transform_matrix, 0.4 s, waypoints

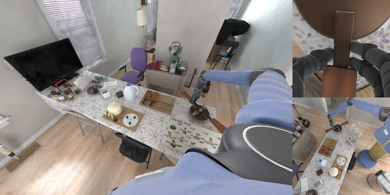R 630 -851 868, -1 0 -100, -11 99 0, 22, tips 0 -22 176, 15 22 178, -15 22 178. Base. Head -23 46. Camera 130 -43 1742, 64 -27 -72, -39 -92 -1
matrix: -0.994 -0.112 -0.015 0.630 -0.112 0.994 -0.003 -0.851 0.015 -0.002 -1.000 0.868; gripper: 0.022; thumb: 0.000 -0.022 0.176; index: 0.015 0.022 0.178; middle: -0.015 0.022 0.178
base: 0.000 0.000 0.000
head: -0.399 0.799

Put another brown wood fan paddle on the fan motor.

matrix: -0.994 -0.112 -0.013 0.630 -0.112 0.994 -0.003 -0.851 0.013 -0.001 -1.000 0.863; gripper: 0.007; thumb: 0.000 0.000 0.166; index: 0.015 0.004 0.171; middle: -0.015 0.005 0.172
head: -0.397 0.799
